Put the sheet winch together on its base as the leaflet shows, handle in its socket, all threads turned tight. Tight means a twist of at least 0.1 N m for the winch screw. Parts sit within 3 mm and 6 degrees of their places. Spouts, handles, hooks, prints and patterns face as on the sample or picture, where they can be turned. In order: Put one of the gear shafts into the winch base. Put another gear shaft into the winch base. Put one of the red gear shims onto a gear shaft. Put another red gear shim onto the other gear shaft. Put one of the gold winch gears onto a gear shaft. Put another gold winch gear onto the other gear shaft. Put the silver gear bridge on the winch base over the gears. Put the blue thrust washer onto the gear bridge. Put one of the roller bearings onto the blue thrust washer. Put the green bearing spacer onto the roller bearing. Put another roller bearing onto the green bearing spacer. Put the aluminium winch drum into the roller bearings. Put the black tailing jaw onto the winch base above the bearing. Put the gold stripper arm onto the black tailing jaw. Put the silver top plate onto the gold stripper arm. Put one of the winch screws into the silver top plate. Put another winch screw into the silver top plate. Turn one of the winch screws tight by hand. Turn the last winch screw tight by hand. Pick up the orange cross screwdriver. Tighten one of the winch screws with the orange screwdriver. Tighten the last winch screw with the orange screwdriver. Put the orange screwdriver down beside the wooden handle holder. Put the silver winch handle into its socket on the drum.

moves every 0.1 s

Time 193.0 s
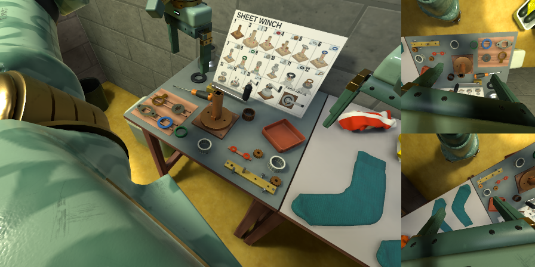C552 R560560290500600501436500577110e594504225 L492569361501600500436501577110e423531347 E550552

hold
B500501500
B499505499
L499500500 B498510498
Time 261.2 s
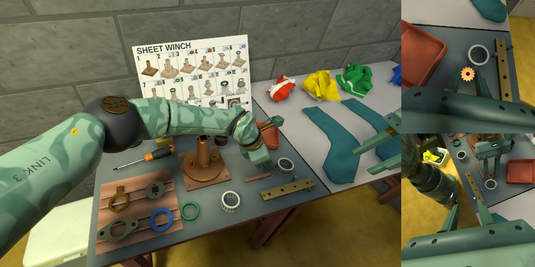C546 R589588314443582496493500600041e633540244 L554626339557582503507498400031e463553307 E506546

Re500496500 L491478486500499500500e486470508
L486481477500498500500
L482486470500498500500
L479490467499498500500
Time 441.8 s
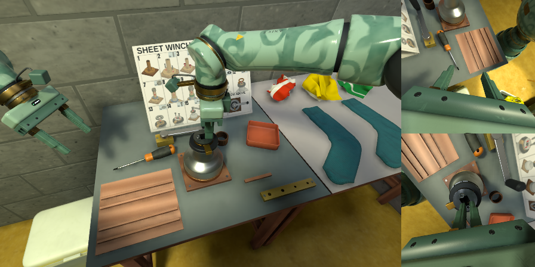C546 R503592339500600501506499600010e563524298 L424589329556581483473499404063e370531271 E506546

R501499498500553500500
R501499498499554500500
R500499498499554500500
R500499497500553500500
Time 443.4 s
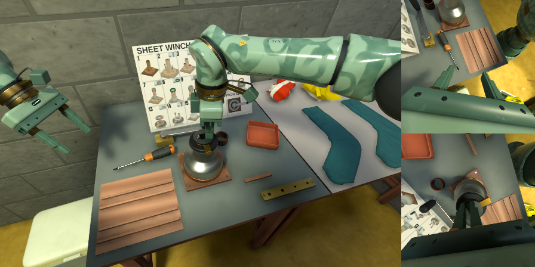C546 R504592339500600501488501401010e565531299 L424589329556581483473499404063e370531271 E506546

R499499498499552500500
R499499498500546501500
R499499498500536501500
R499499498500520500500
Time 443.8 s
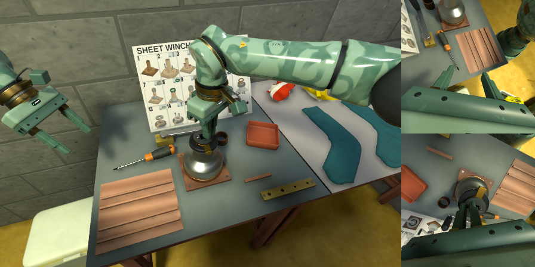C546 R504592339500600501433501426010e565533299 L424589329556581484473499404063e370531271 E506546

R499499498500507500500
hold
hold
R499499498500499500510
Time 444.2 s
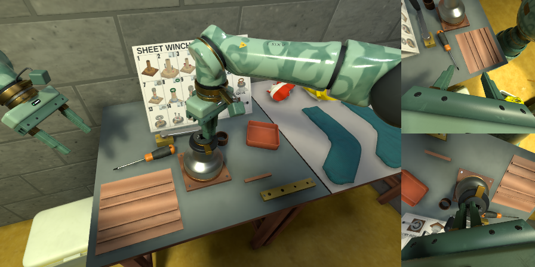C546 R504592339500600501431501428010e565533299 L424589329556581484473499404063e370531271 E506546

R499499498500499500508
hold
R500499500
R500499500500497501500
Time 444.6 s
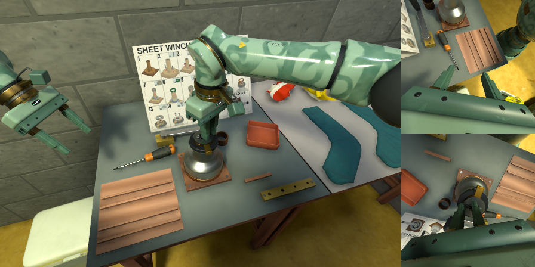C546 R503592339500600501432501427018e565533300 L424589329556581484473499404063e370531271 E506546

R500499500500485500500
R500500499500471500500
R500499499500459500500
R501499500500451500500
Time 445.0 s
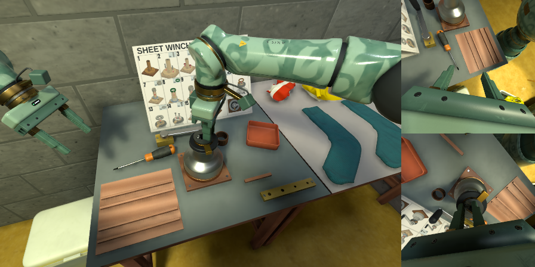C546 R503592339500600501473501404018e565532299 L424589329556581484473499404063e370531271 E506546

R500499500500448500500
R500500499500447500500
R500499499500446500500
R501499500500447500500
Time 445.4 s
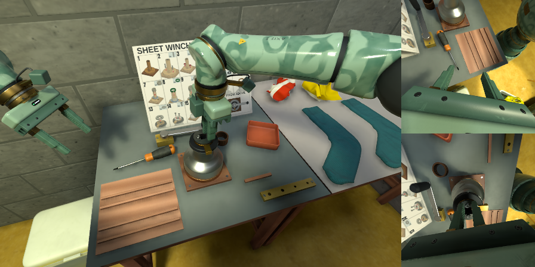C546 R503592339500600500551501414018e564529299 L424589329556581484473499404063e370531271 E506546

R500500500500447500500
R500500500500447500500
R500499499500446500500
R500499499501446500500
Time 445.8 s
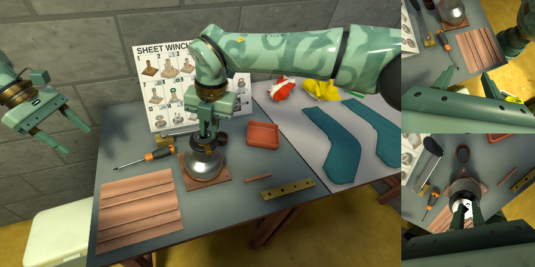C546 R503592339500600500594500467018e564527299 L424589329556581484473499404063e370531271 E506546

R500499499500447500500
R501499500500447500500
R500499500500447501500
R500500499500447501500
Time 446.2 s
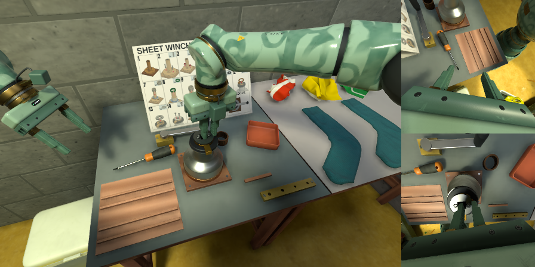C546 R503592339499600501585500553018e563526299 L424589329556581484473499404063e370531271 E506546

R500500499500447500500
R500499499500447500500
R500499500500446500500
R501499500500446500500
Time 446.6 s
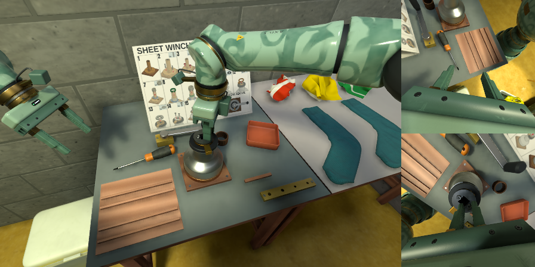C546 R503592339500600500520500598018e563524298 L424589329556581484473499404063e370531271 E506546

R501499500500447500500
R500499499500447500500
R500500499500447501500
R500500499500447501500
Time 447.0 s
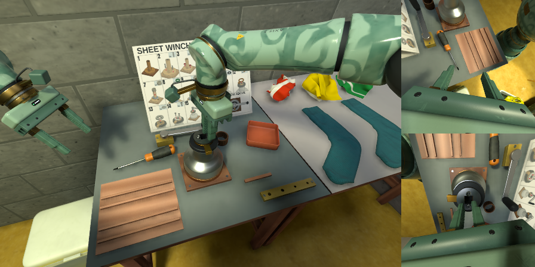C546 R504592339499600500444499583018e563523298 L424589329556581484473499404063e370531271 E506546

R500500500500447500500
R500499500501446500500
R500499499500446500500
R500499499500448500500
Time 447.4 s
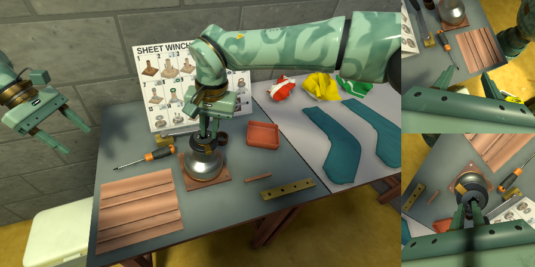C546 R503592339500600500401500517018e562522298 L424589329556581484473499404063e370531271 E506546

R500499499500455500500
R500499500500464500500
R500500500500479500500
hold
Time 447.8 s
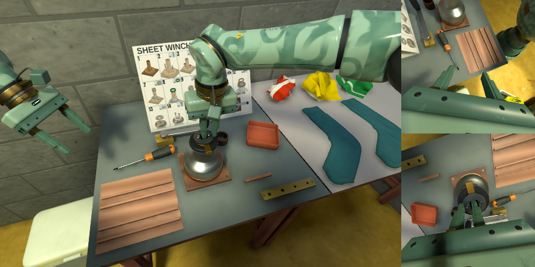C546 R503592339499600500404500474018e562522298 L424589329556581484473499404063e370531271 E506546

hold
R500499499500500500482
hold
hold
hold
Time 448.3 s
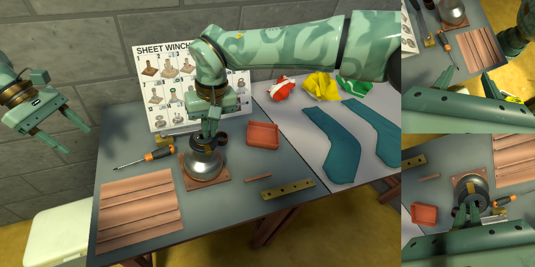C546 R503592339500600500404500473010e562522298 L424589329556581484473499404063e370531271 E506546

R500499499500503500500
R500499499500515500500
R500499499500529500500
R500499499500541500500
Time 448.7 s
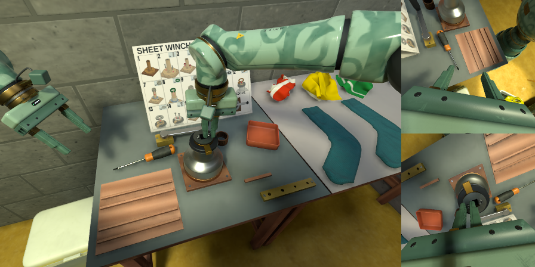C546 R504592339500600500400500496010e562522298 L424589329556581484473499404063e370531271 E506546

R500499499500549500500
R500499499500552500500
R500499499500553500500
R500499499500553500500
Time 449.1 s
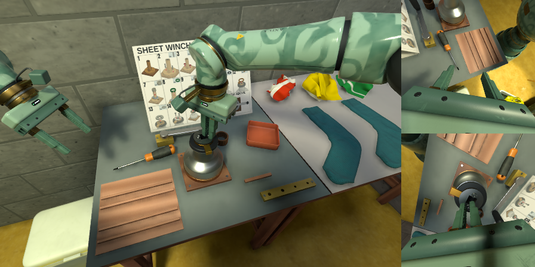C546 R503592339499600501425499566010e563523298 L424589329556581484473499404063e370531271 E506546

R500499499500553500500
R501499499500553500500
R501499498500553500500
R501499498500554500500
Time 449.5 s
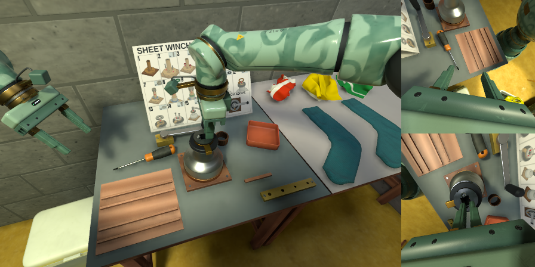C546 R503592339500600501484499599010e563523298 L424589329556581484473499404063e370531271 E506546

R501499498499554500500
R501499498499553500500
R501499498499552500500e502506501
R500499497500546500500
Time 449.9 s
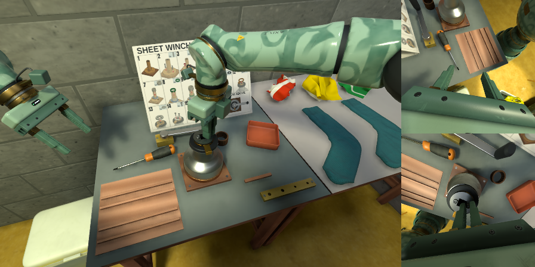C546 R504592339500600501567500574010e563525298 L424589329556581484473499404063e370531271 E506546

R500499498500537500500
R500499498499521500500
hold
R500499498500501500500
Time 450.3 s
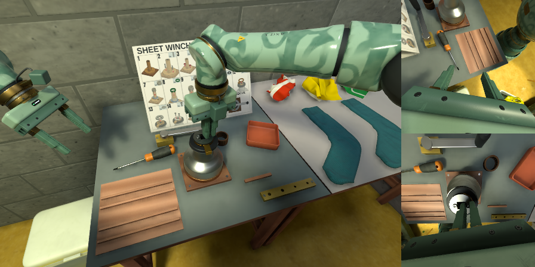C546 R504592339500600501588500547009e564526299 L424589329556581484473499404063e370531271 E506546

hold
hold
R499499498500500500511
hold
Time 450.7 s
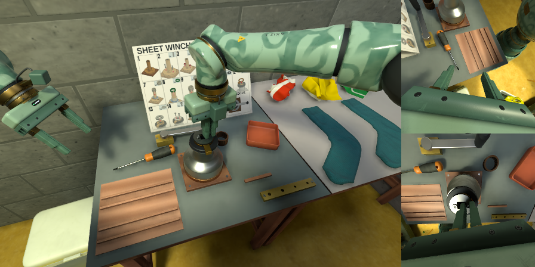C546 R504592339500600501588500547010e564526299 L424589329556581483473499404063e370531271 E506546

hold
hold
R501499500
R501494500
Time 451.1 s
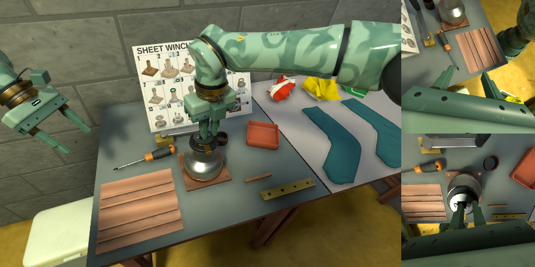C546 R503592339500600501588500547020e564526299 L424589329556581484473499404063e370531271 E506546

R501487500
R501482500502498501500
R503480501504496502524 L501500500500500500493
R506486501507493505500 L505501502501498502500
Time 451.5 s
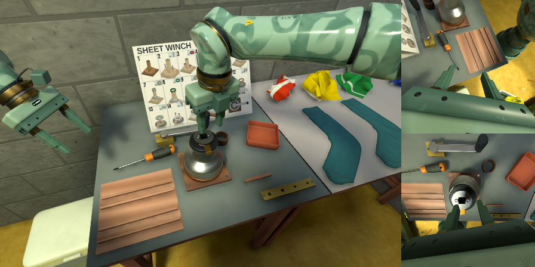C546 R504585339497600505586500551044e566522298 L424589329556581484473499404056e370531271 E506546

R508494502510490507500 L509503504501496504500
R510500502511488508500 L516507508502493508500
R509502502511488509500 L522510511502491511500
R509503501511488509500 L527512513502489513500
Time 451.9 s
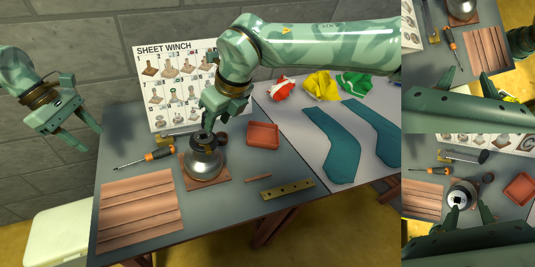C546 R508585341483597520576500565044e580523295 L432593333546589491484498401056e372530275 E506546

R509504501511488510500 L528513514502488514500
R508504501510488511500 L528513513502487514500
R508504500510488511500 L529513513501487514500
R508503500509487511500 L529512513500487514500
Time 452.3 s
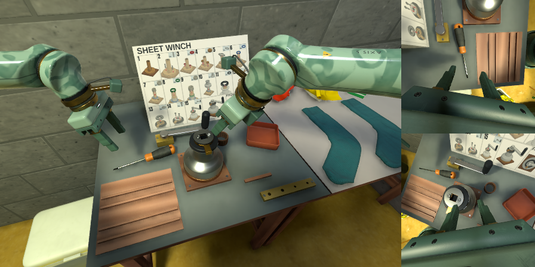C546 R512586341464588530563500578044e594530291 L444599339526597499503499400056e382526286 E506546

R508503500509487511500 L528512513499487514500e538486531
R508503500508488512500 L528512513499487514500
R508503499507488513500 L528512513498487514500
R508502499507488513500 L528512512497487514500
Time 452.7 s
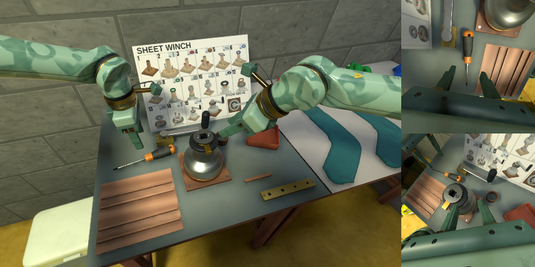C546 R515587341443576530547500588044e606539284 L456605345505600499523498403056e401521300 E506546

R508502499507488513500 L527514511497488514500
R508502499506488513500 L524517509497490512500
R508502498505488514500 L519520506498492509500
R508502498505488514500 L510519503499495505500
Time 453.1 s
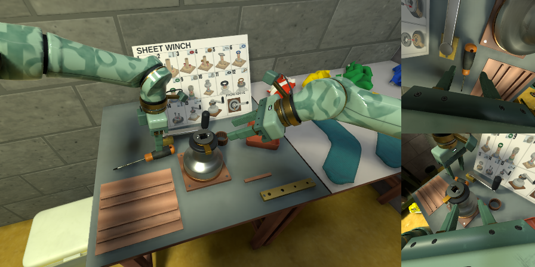C546 R519588341424561524530500595044e613550278 L466613348489599494537499407056e422525309 E506546

R508502497504488514500 L503515501
R508501497503487514500 L500508500
R508501497503487514500
R509501496503487515500
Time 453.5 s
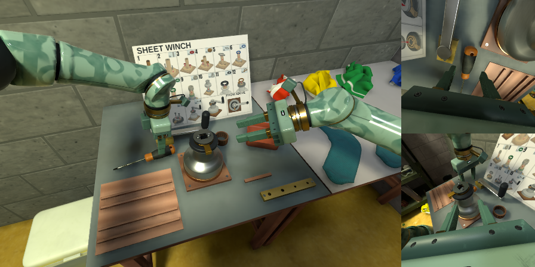C546 R523589340410543511512500599044e614561273 L466616349488599494537499407056e424527310 E506546

R509501496502488514500 L500499500
R507501497501490512500
R505500498501493509500
hold
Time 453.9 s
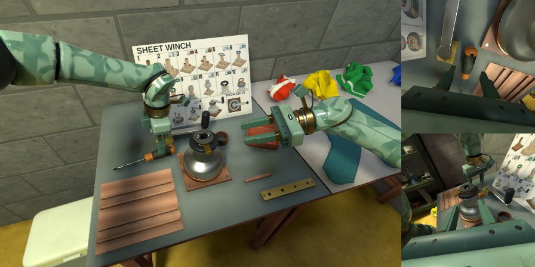C546 R526590339404527500499499600044e611568273 L466616349488599494537499407056e424527310 E506546

R500500499500499501500
hold
R500500499
L500501499
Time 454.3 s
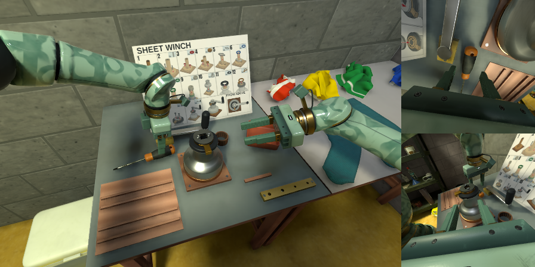C546 R526590339404527499499500600044e610569273 L466616349488599494537499407056e424527310 E506546

L499504499
L499509499499499501500
L499516500499498501500e501516502
L499521500500498501500e501521503
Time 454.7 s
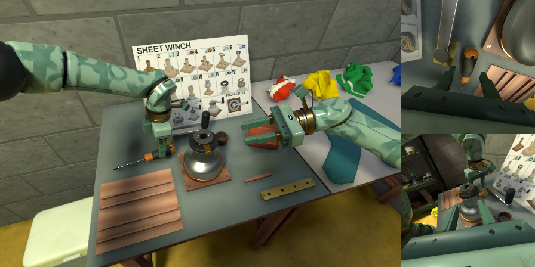C546 R526590339404527499499500600044e610569273 L466621349487599493539498408056e425531311 E506546

L498521500
L500518499
L500512499
L500507500
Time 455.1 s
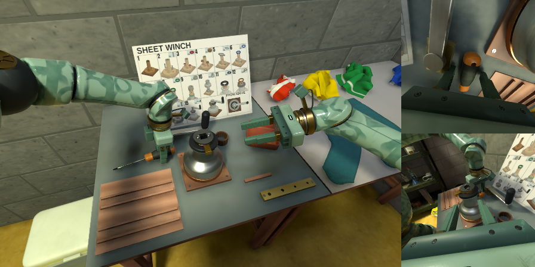C546 R526590339404527499499500600044e610569273 L466628349487599493540499408056e426537311 E506546

L500503500
hold
hold
L500499499500500500460
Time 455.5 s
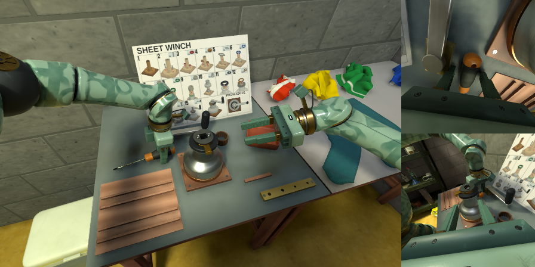C546 R526590339404527499499500600044e610569273 L466629349487599493539499408056e426538311 E506546

L500499499500500500460
L500500500500500500460
L499500500500500500490
L499499500500500500490
L500494499500500500490
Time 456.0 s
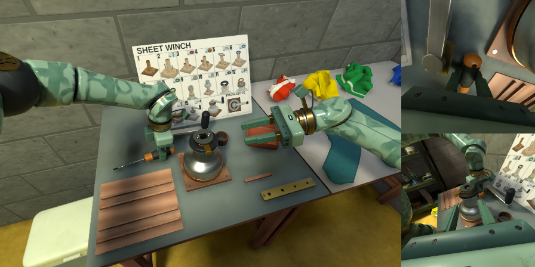C546 R526590339404527499499500600044e610569273 L466629349487599493540499408033e426538311 E506546

L500486499
L502476499501500498500
L505468499502500495500
L509465497504501490500
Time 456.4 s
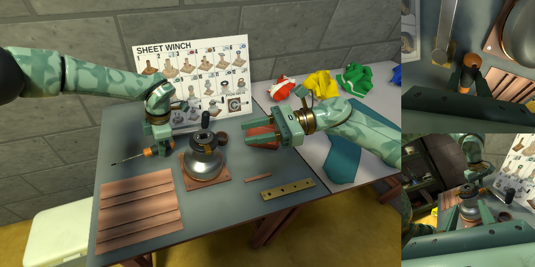C546 R526590339404527499499500600044e610569273 L467620349491599495539499408033e422532310 E506546

L512464495506501485500
L514465495507501483500
L515467495507501483500
L516468495506501483500
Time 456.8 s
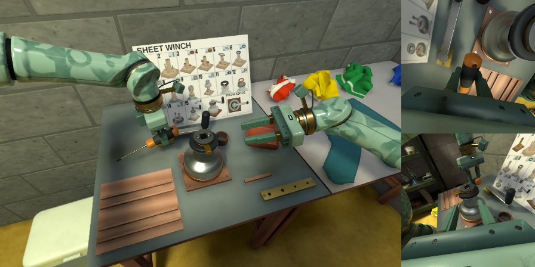C546 R526590339404527499499500600044e610569274 L473605347514599505538500407033e409526305 E506546

L515468495506502482500
L515468495507502482500
L515468495507501482500
L515467495506501482500
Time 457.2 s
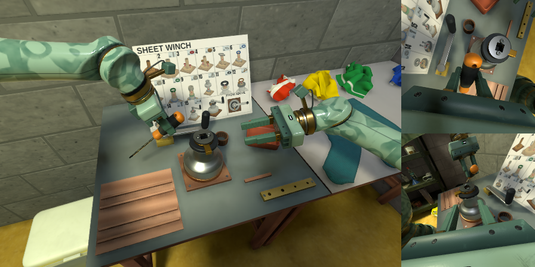C546 R526590339404527499499500600044e610569273 L479591345540591515535499406033e397527299 E506546

L515467494506501482500
L514467494507502483500
L514467494507502482500e484503488
L514466494506501482500e486504489
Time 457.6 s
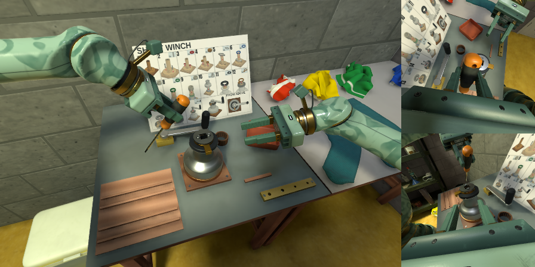C546 R526590339404527499499500600044e610569273 L486577343562575522533500406033e389529294 E506546

L514465494506501482500
L514466494506502482500
L514466494506502482500
L514466494506501482500
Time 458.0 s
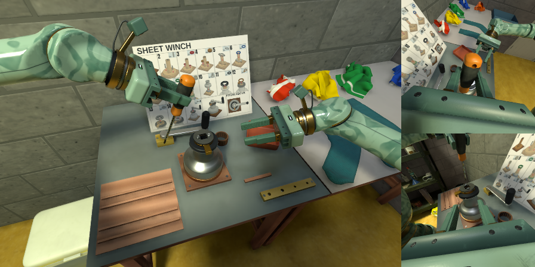C546 R526590339404527499499500600044e610569274 L492562340580554526531499405033e385533290 E506546

L513466493506501482500
L512468493506502482500
L512472494505501483500
L510481495504501486500
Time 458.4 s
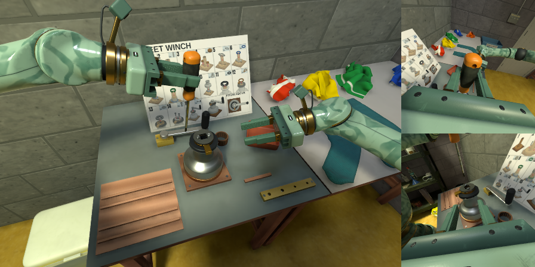C546 R526590339404527499499500600044e610569274 L497549338592529528530499404033e383538289 E506546

L507492496504501490500
L504503497502500494500
L501509498
L500507498
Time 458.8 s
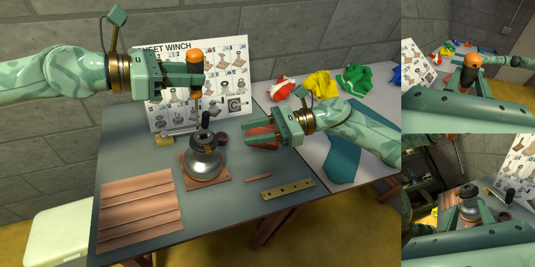C546 R526590339404527499499500600044e610569274 L499548337594518528529499404033e383542289 E506546

hold
hold
L500500500
hold
